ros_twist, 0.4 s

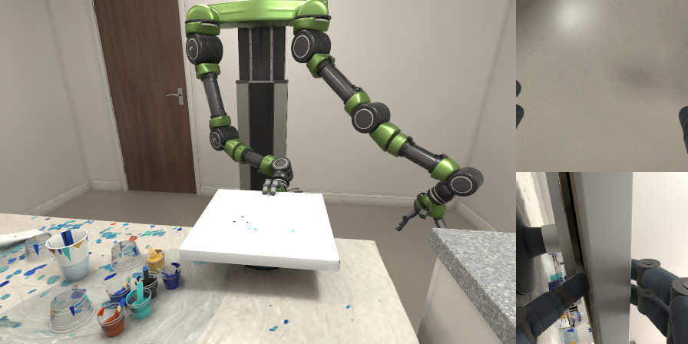R 579 112 848, 96 -10 28, -28 2 96, 19, tips 0 -18 144, 12 18 147, -12 18 147. L 423 615 665, -1 -2 -100, -66 -75 2, 126, tips 0 75 145, 12 -74 147, -12 -74 147. Camera 1278 190 1182, -93 -14 -34, -15 99 -1

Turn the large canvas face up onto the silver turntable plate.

right_twist: {linear: {x: -0.005, y: -0.001, z: -0.034}, angular: {x: -0.01, y: 0.28, z: 0.00}}
right_gripper: {position: 0.004}
right_thumb: {thumb_x: 0.000, thumb_y: 0.000, thumb_z: 0.000}
right_index: {index_x: 0.000, index_y: 0.000, index_z: 0.000}
right_middle: {middle_x: 0.000, middle_y: 0.000, middle_z: 0.000}
left_twist: {linear: {x: 0.000, y: 0.000, z: 0.000}, angular: {x: 0.00, y: 0.00, z: 0.00}}
left_gripper: {position: 0.126}
left_thumb: {thumb_x: 0.000, thumb_y: 0.000, thumb_z: 0.000}
left_index: {index_x: 0.000, index_y: 0.000, index_z: 0.000}
left_middle: {middle_x: 0.000, middle_y: 0.000, middle_z: 0.000}
